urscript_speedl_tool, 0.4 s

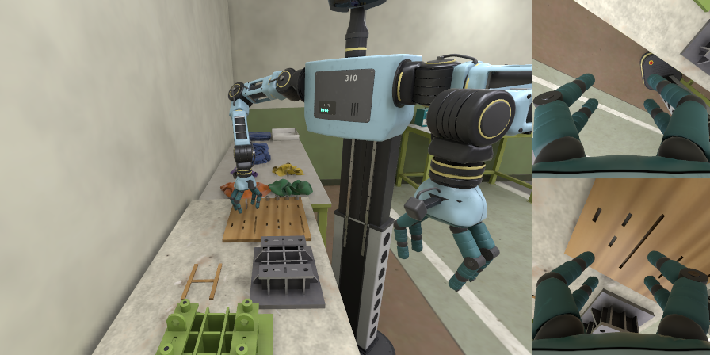R -95 482 975, 0 100 -1, 82 0 57, 63, tips 18 -40 131, 19 40 131, -19 40 131, -19 -40 131. L 253 271 339, 0 100 0, -48 0 88, 63, tips 19 39 131, 19 -40 131, -19 -40 131, -19 40 131. Base. Camera 583, -1 35 94, 100 3 0

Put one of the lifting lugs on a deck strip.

speedl(in_tool([0.145, 0.105, 0.012, 0.00, 0.00, 0.69]), a=5) # right
rq_move(111) # right
set_thumb([0.000, 0.000, 0.000]) # right
set_index([0.000, 0.000, 0.000]) # right
set_middle([0.000, 0.000, 0.000]) # right
set_ring([0.000, 0.000, 0.000]) # right
speedl(in_tool([0.000, 0.000, 0.000, 0.00, 0.00, 0.00]), a=5) # left
rq_move(112) # left
set_thumb([0.000, 0.000, 0.000]) # left
set_index([0.000, 0.000, 0.000]) # left
set_middle([0.000, 0.000, 0.000]) # left
set_ring([0.000, 0.000, 0.000]) # left
set_base([0.000, 0.000, 0.000])
